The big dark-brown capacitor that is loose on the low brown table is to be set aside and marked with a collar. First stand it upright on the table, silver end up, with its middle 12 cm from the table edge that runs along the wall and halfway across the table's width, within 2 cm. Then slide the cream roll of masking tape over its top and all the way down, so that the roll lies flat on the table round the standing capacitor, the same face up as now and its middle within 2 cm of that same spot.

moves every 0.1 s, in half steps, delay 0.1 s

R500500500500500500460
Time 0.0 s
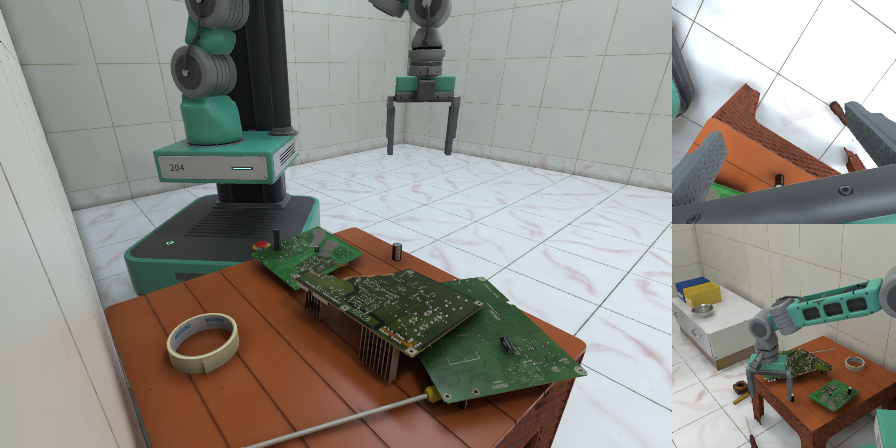C524 R544545437500600500599500489110e464441468

R496504490500500500460
R490508473500500500460
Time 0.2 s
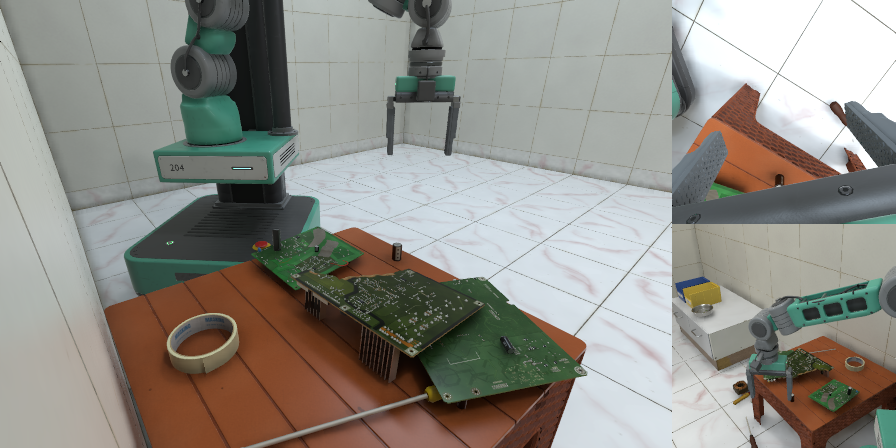C524 R544545437500600500599500489110e464442468

R479518449
R472528426
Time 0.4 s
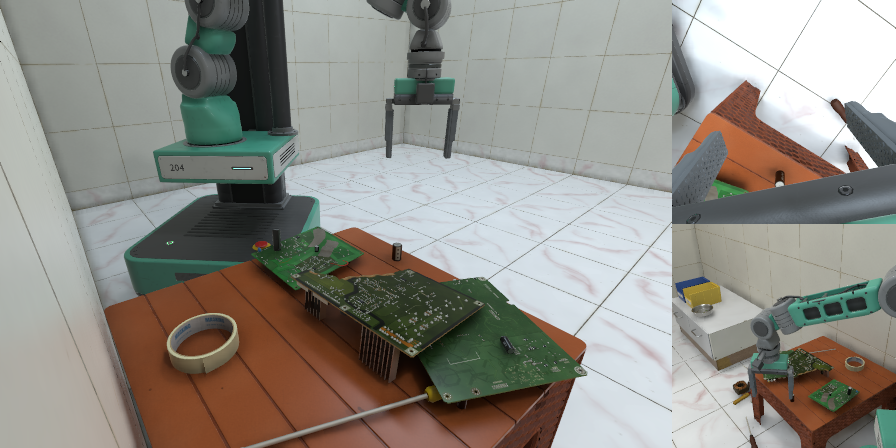C524 R542546433500600500599500489109e464442467

R464536410500500500460
R460540403500500500460
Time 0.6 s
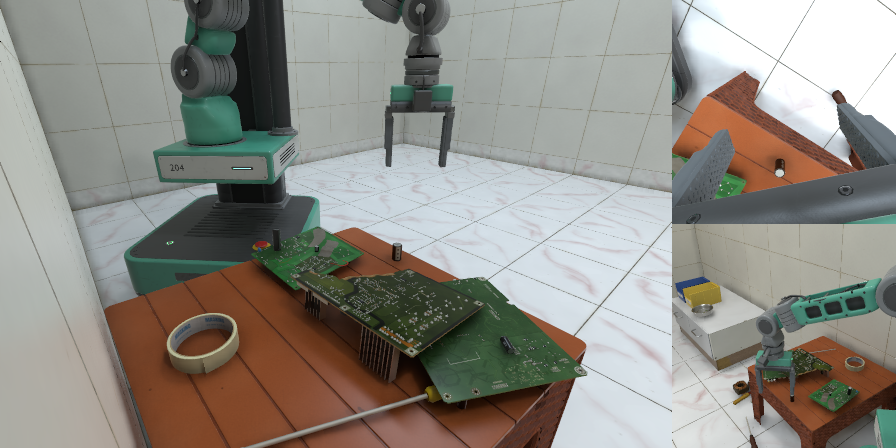C524 R539549424500600500599500489092e463443464

R460546406499500499460
R463556409497500500460
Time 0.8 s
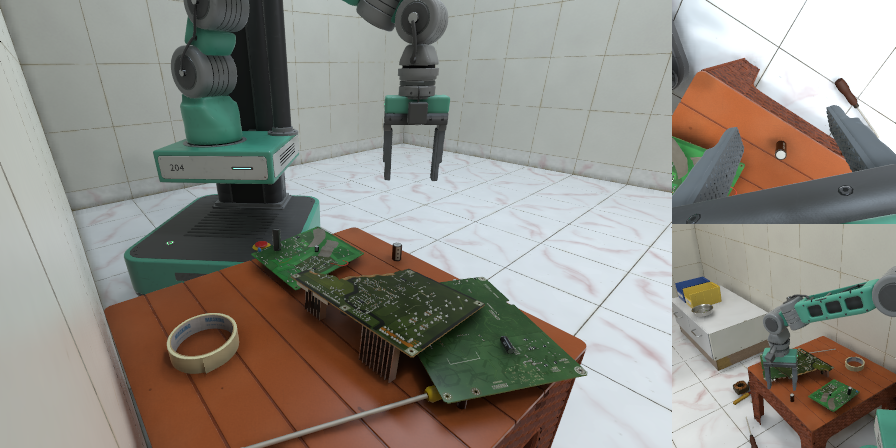C524 R535554414500600501599500489074e463445459

R469564420499500501466
R475576434
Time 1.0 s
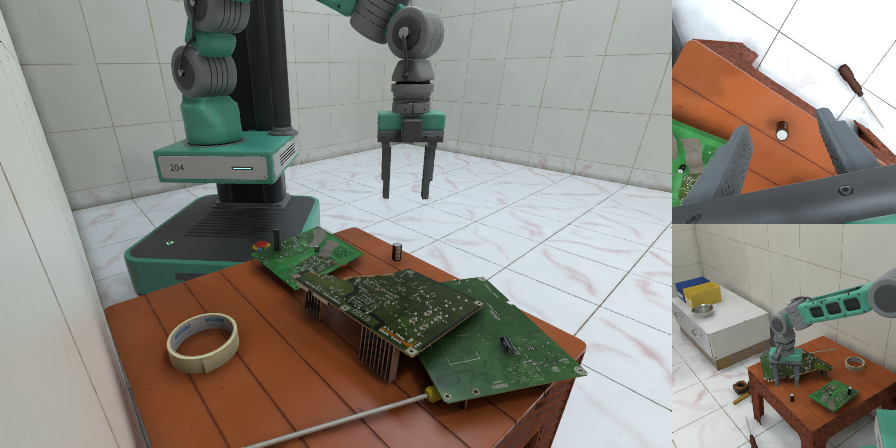C524 R531560405500600500599500489056e464448455

R481574454
R491558478
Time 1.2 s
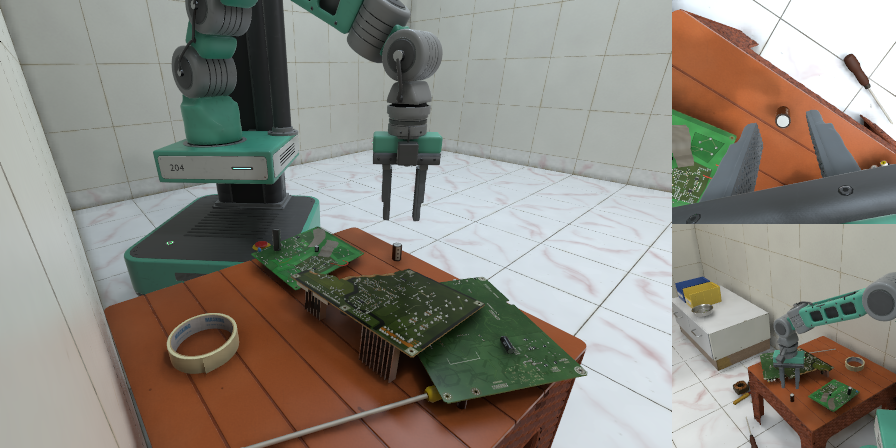C524 R529568399499600501599501489038e465453450

R498534493
R500514500
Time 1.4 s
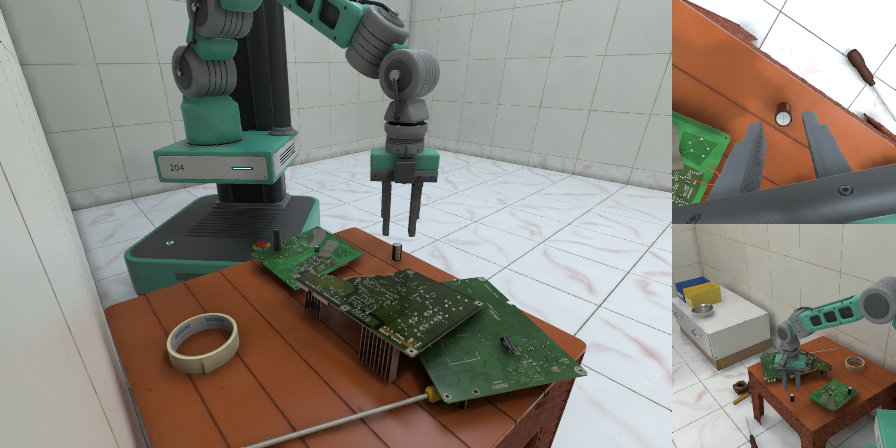C524 R528574397499600501599501489035e467456447

R500502500499500499500
R500500500
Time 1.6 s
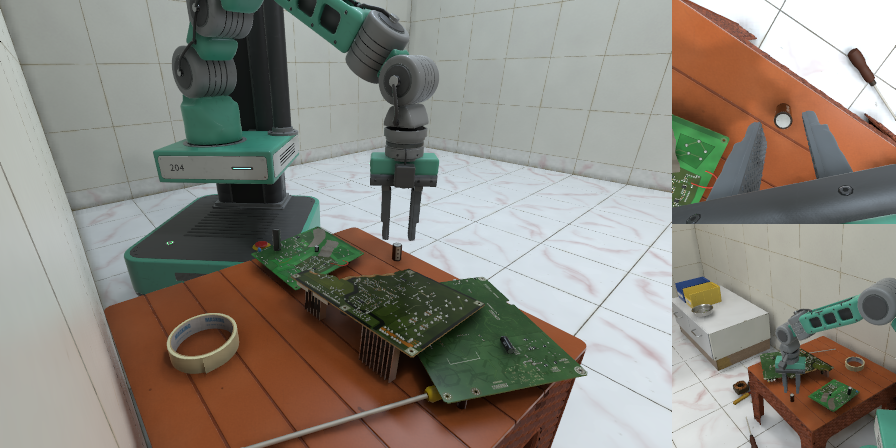C524 R528575397499600500599501489035e467457447

hold
R500504500500500500495
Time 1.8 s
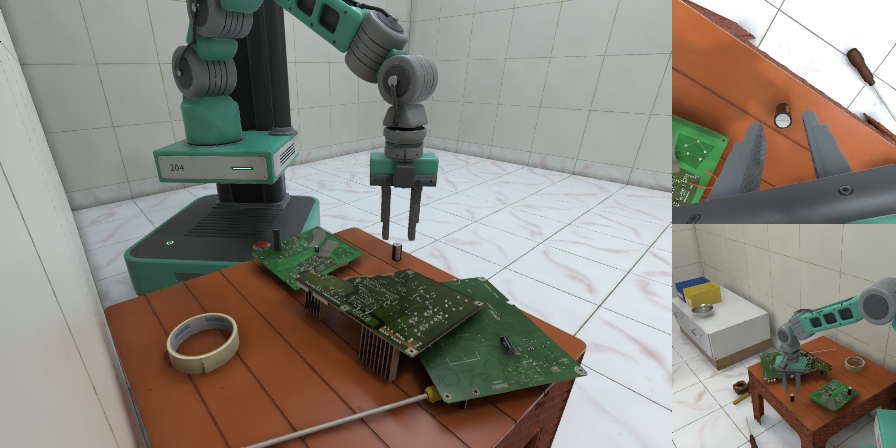C524 R528575397500600500599500489035e467457447

R501520501
R500538503
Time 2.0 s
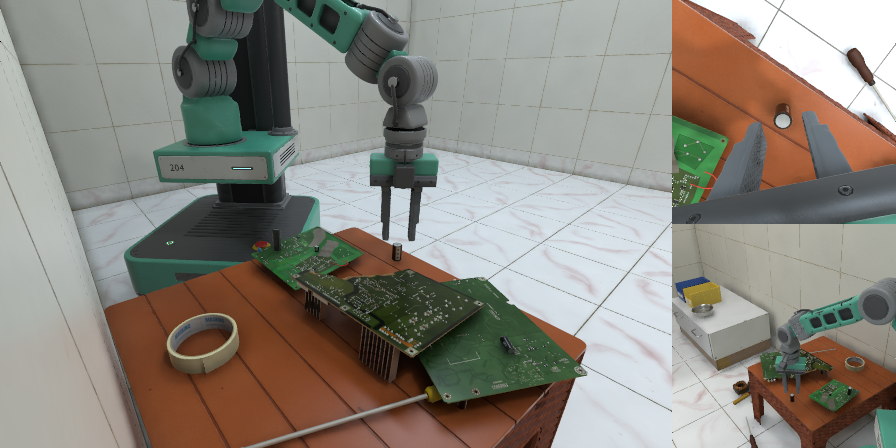C524 R528575397500600500599500489035e467457447

R499542501
R500536500
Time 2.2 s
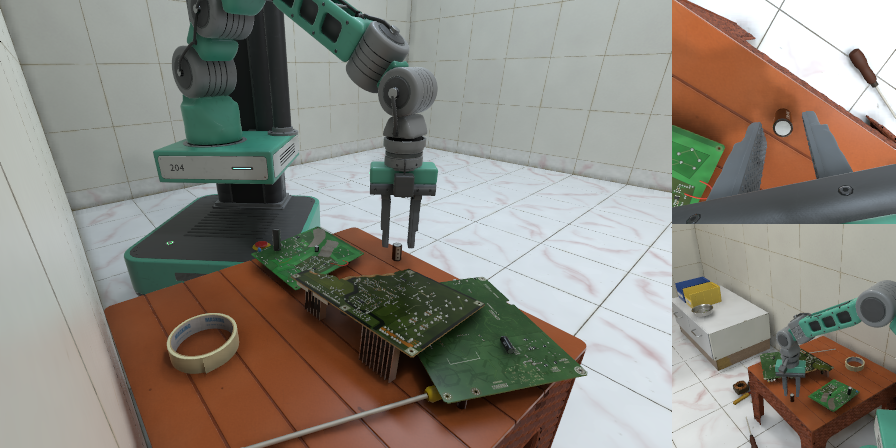C524 R528580397500600500599500489035e468459446

R500520500
R500506500
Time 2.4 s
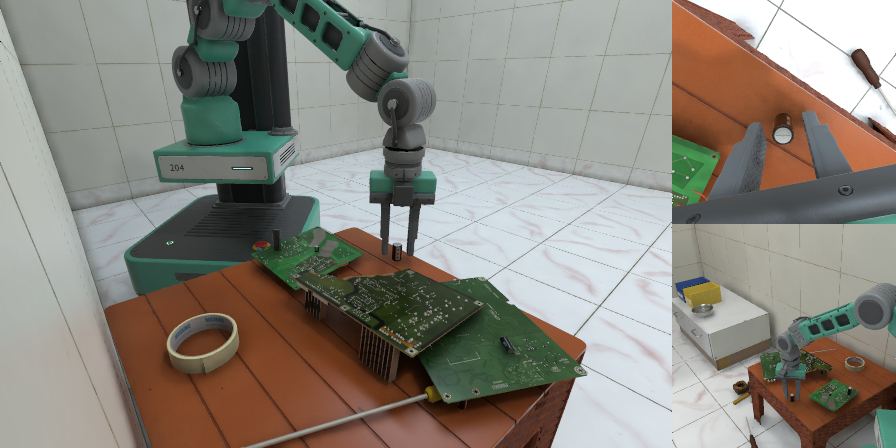C524 R528583397500600500599500489035e469461445

R500500500
R500500500500500500466
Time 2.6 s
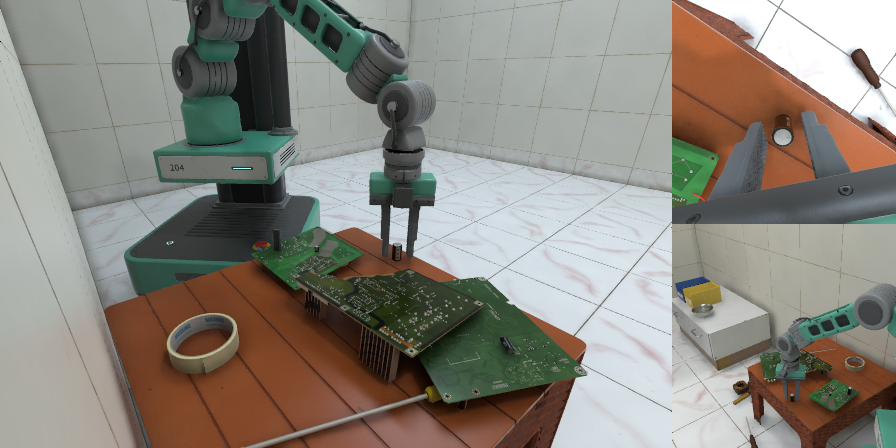C524 R528583397500600500599500489030e469461445

hold
hold
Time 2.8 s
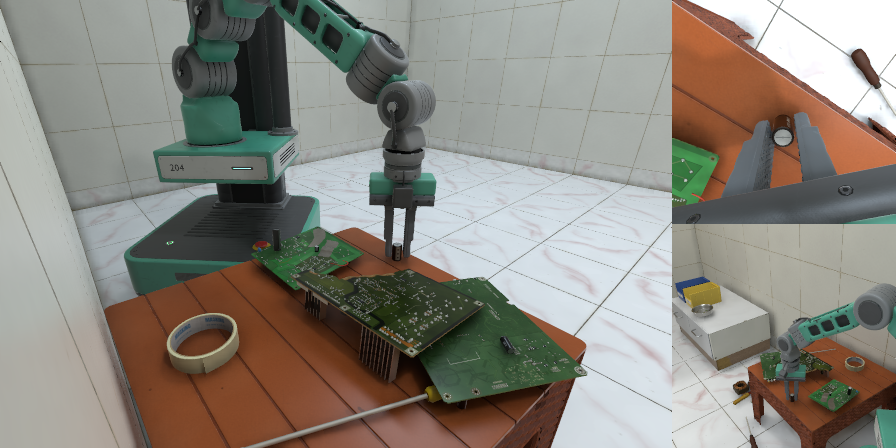C524 R528584397500600500599500489018e469461445

hold
hold
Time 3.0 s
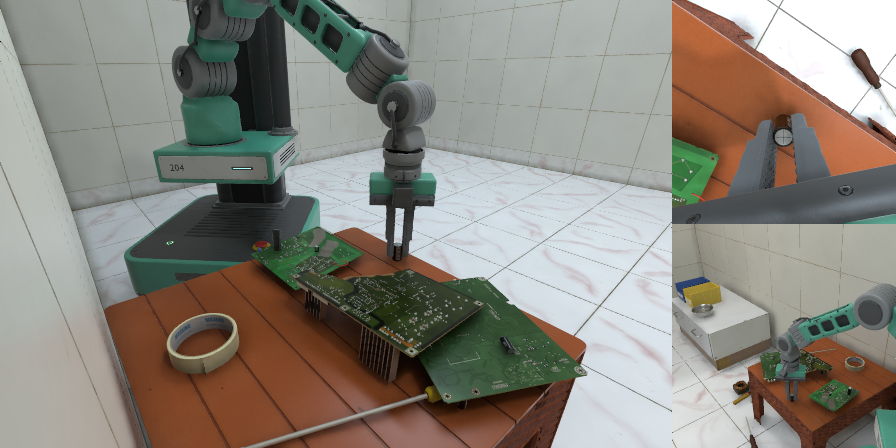C524 R528583397500600500599500489016e469461445

hold
R500482500
R500460500
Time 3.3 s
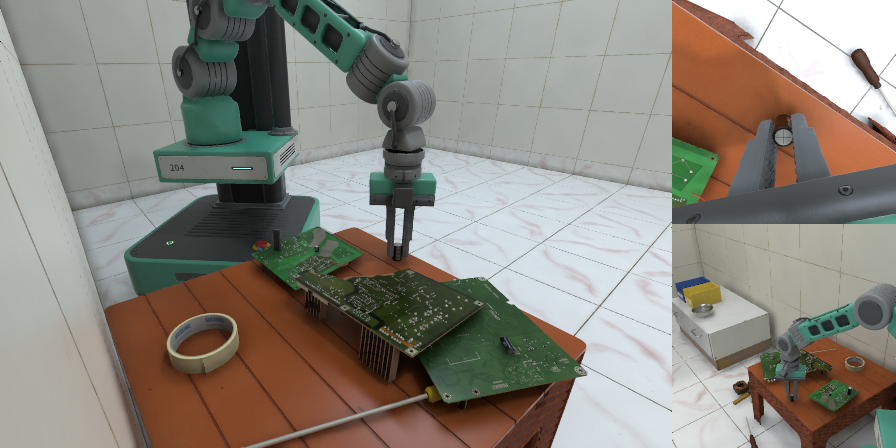C524 R528583397500600500599500489016e469461445

R496430496500496500500
R488412489500490500500
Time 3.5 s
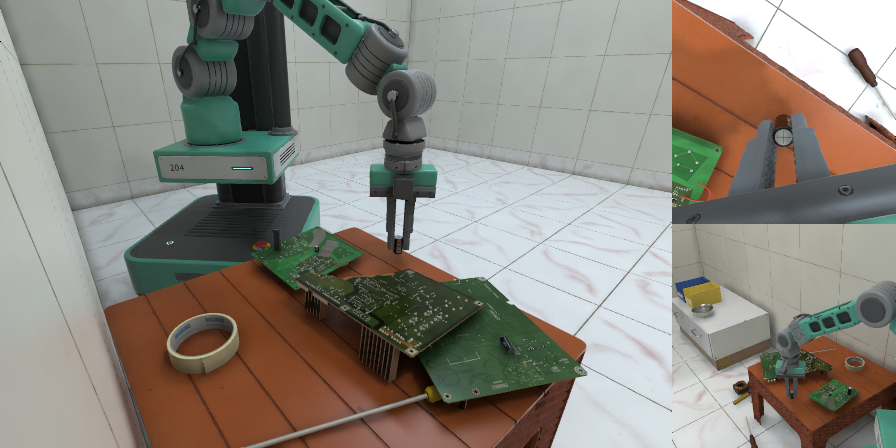C524 R528578397500600500599500490016e468459446

R474410469500484500500
R457422450501482501500
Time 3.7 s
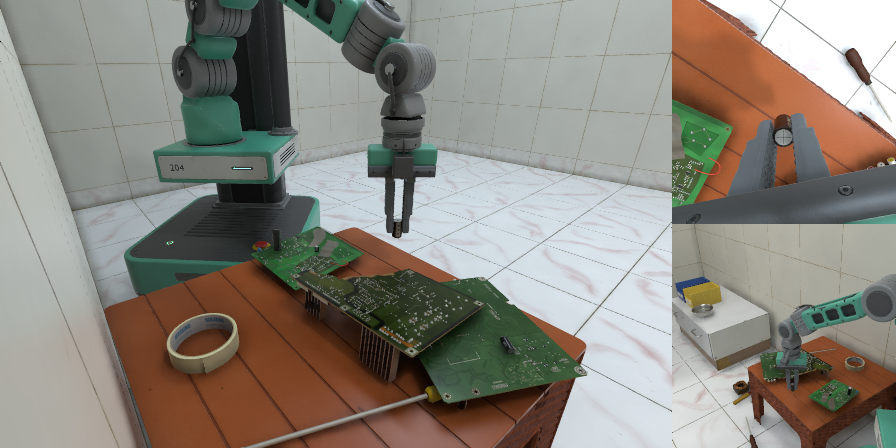C524 R526568395501600499600499494016e465455447

R439448433501480501500
R431472422501478501500
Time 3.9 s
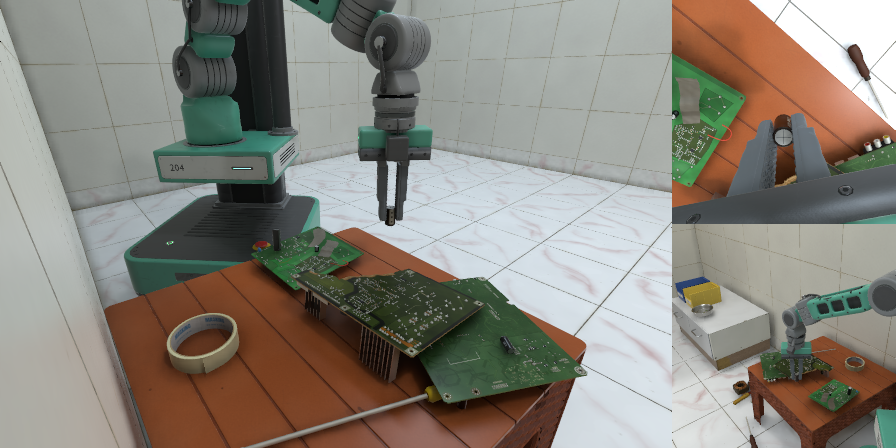C524 R521561389501600500600499501016e461451447

R428490419499478501500
R426496418499476501500
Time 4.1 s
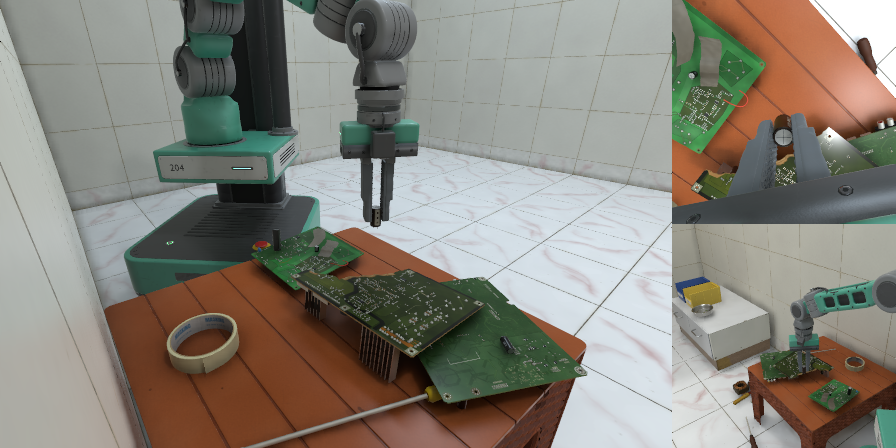C524 R514559381500600501600500510016e458451444

R426500418499476501500
R426502418500476500500
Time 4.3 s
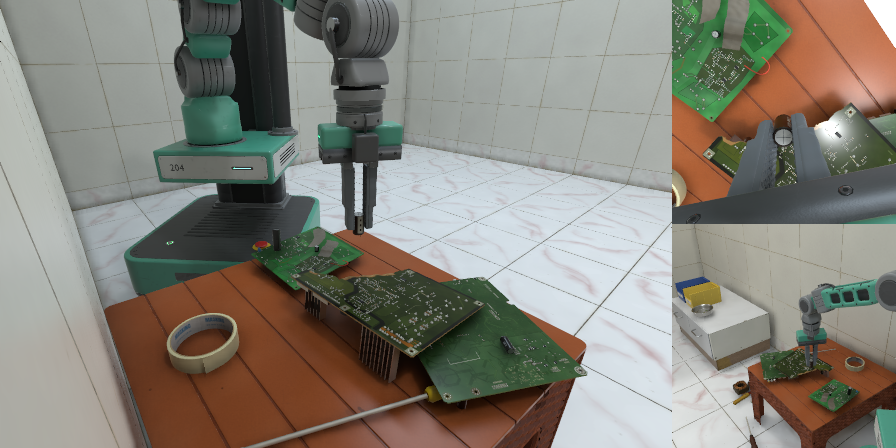C524 R506558372500600500598500518016e455451440

R426500415500476500500
R425500416499474501500
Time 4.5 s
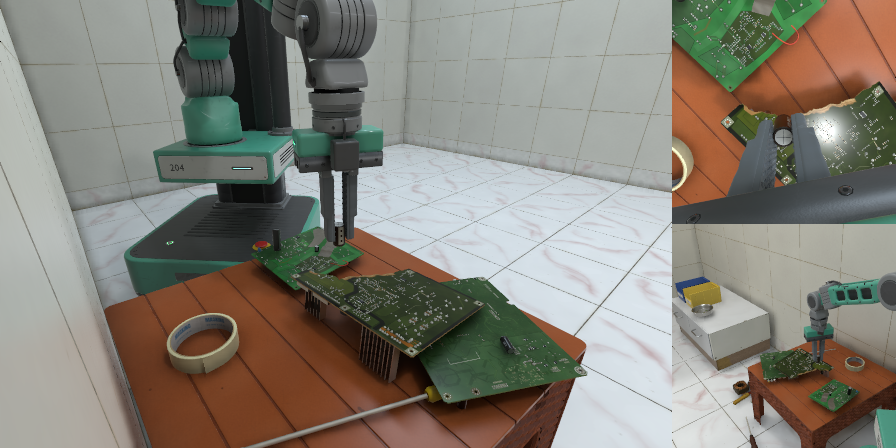C524 R498558363500600501596500527016e452453436

R428502416499474501500
R426506418499476501500
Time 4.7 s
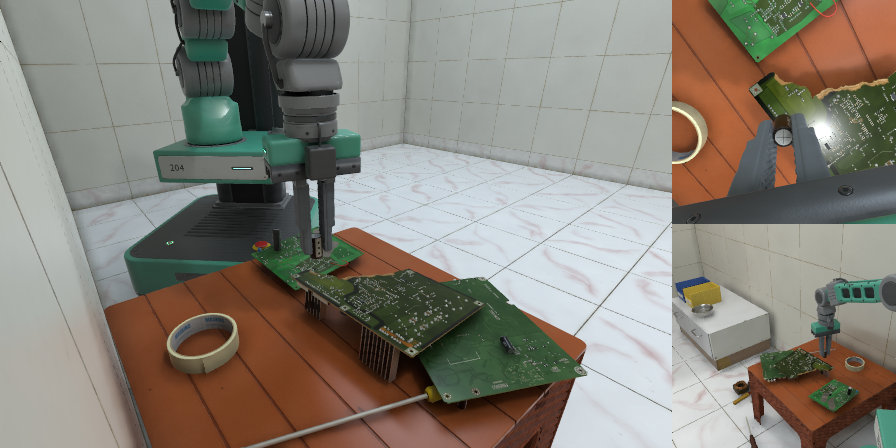C524 R490558355500600501593500536016e450456432

R428516419500478500500
R431528422499478499500
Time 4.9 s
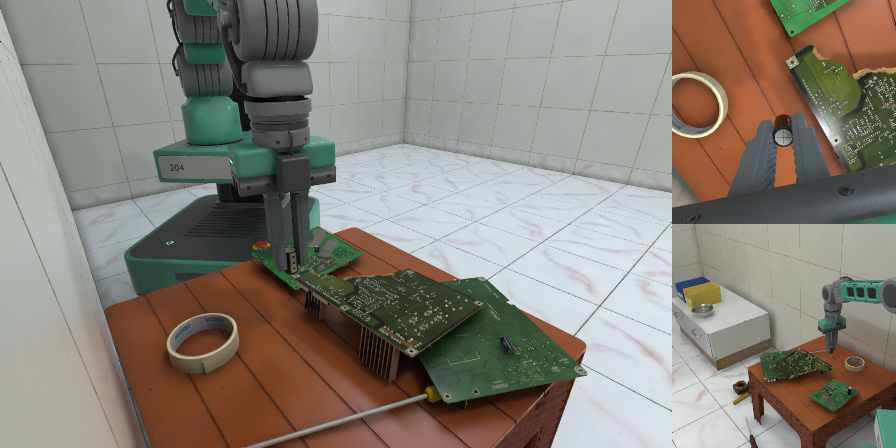C524 R482559346500600501590500544016e447460427

R442552433497480500500
R455564448497480500500
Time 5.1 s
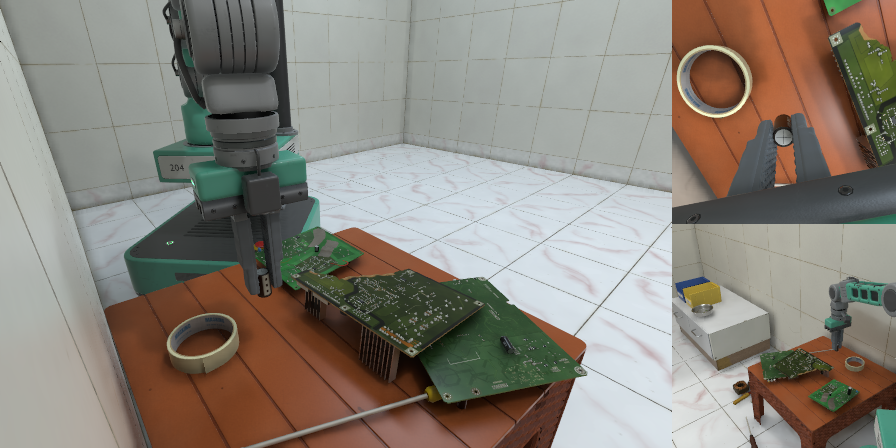C524 R475563338500600501586499551016e444466422

R474564469499482501500
R488548486499486501500
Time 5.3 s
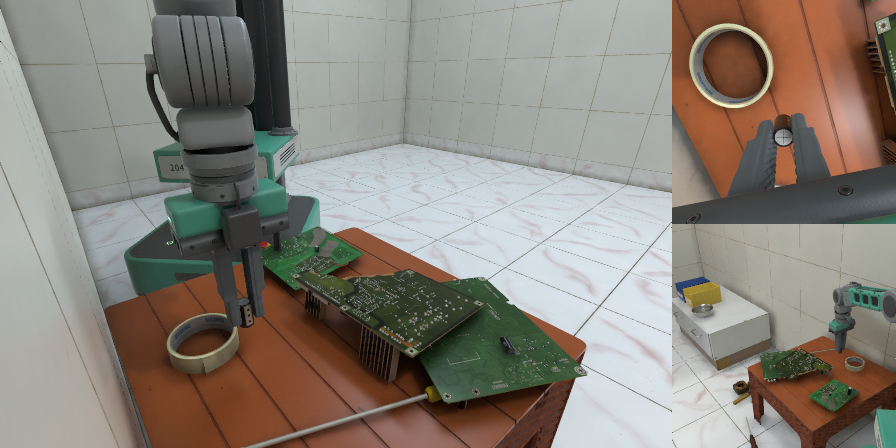C524 R471570333500600501582499557016e443473418

R499526496497492500500
hold
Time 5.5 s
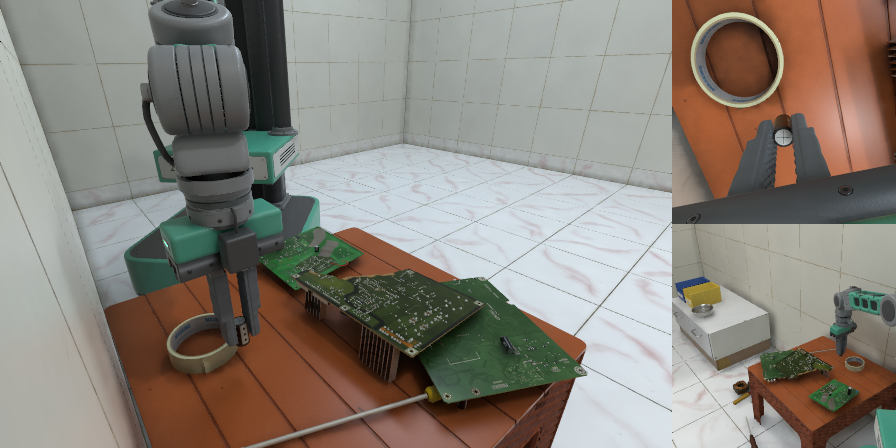C524 R470575332500600500579500561016e443477416

hold
hold
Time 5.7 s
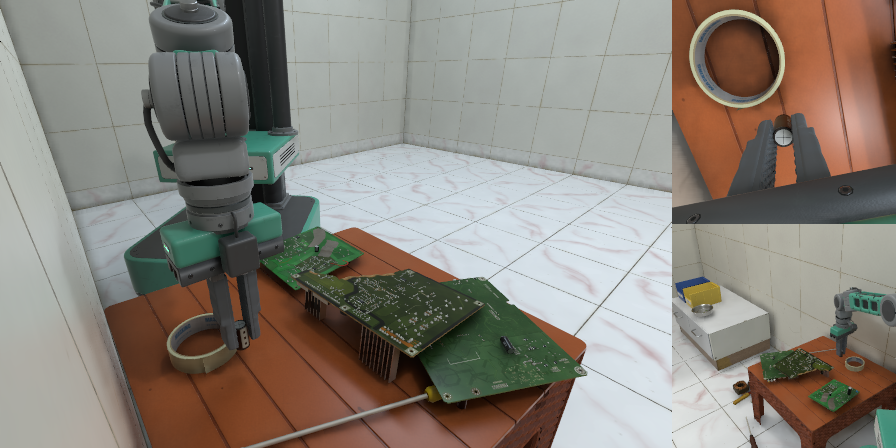C524 R470575332500600500579500561016e442477416

hold
R501516499
R503532497
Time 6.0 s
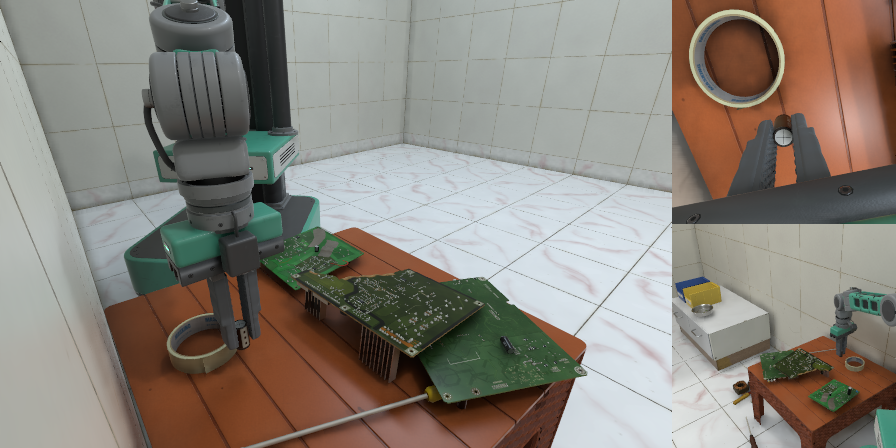C524 R470575332500600500579500561016e442477416

R503540497
R501536499
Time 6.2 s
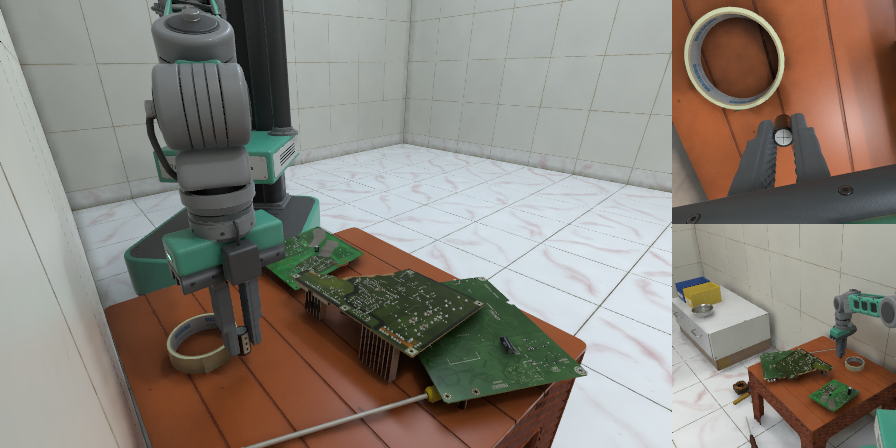C524 R471578332500600500579500561016e443479415

R501524499
R500512500500500500514
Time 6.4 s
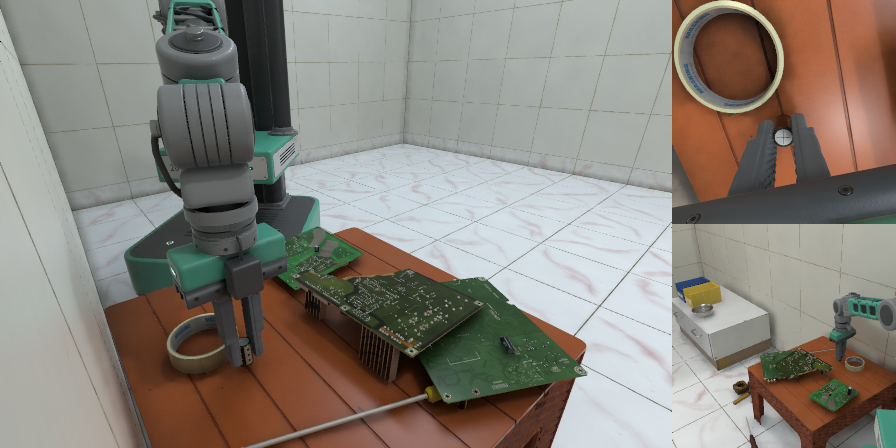C524 R471582331500600500579500561016e443482414

hold
hold
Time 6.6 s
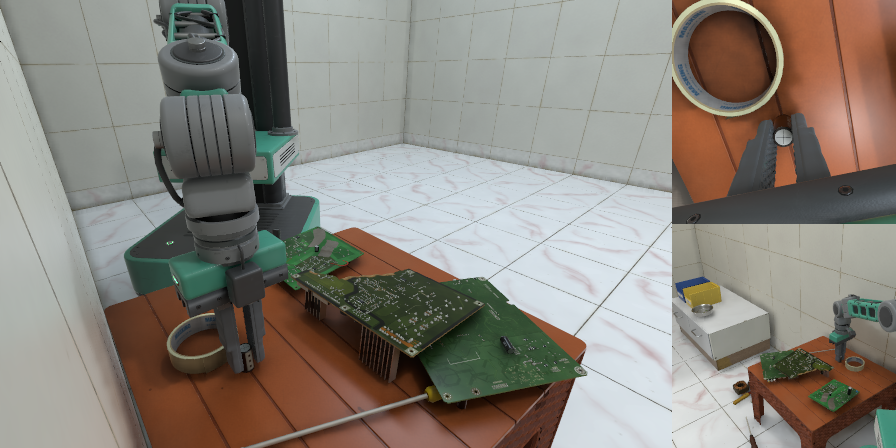C524 R471583331500600500579500561016e443483414

hold
hold
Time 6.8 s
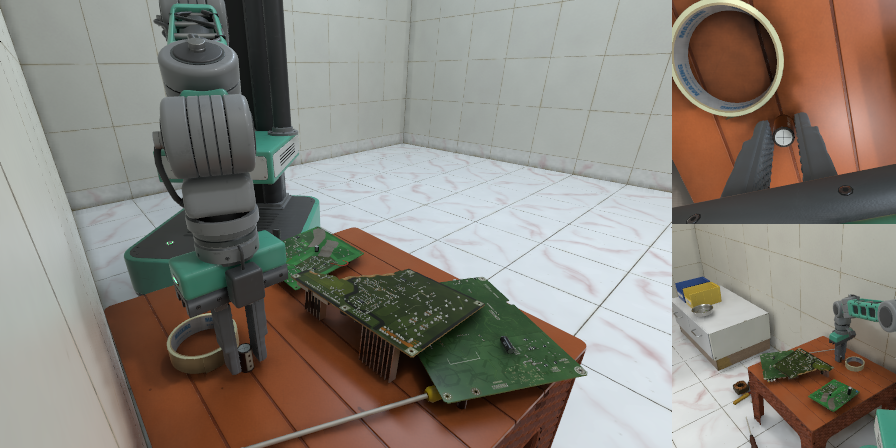C524 R471584331500600500579500561027e443483414

hold
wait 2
R500486500500500500540
